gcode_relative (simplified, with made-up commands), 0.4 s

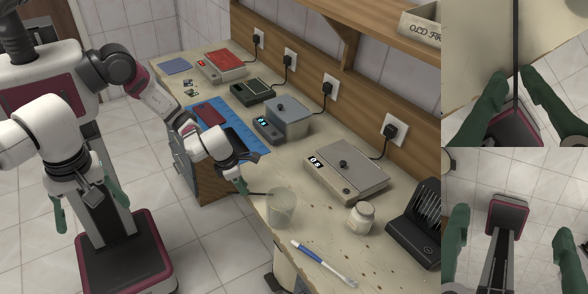R 524 52 326, 0 0 -100, 0 -100 0, 100. L 378 446 30, 16 30 -94, 95 -32 5, 17. Camera 974 121 808, -68 30 -67, 44 90 -5

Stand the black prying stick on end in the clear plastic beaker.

T1 G91 G1 X0.6 Y-0.5 Z0.0
T2 G91 G1 X-15.6 Y-25.9 Z-0.1 A9.4 B-0.6 C-11.6 S16.7
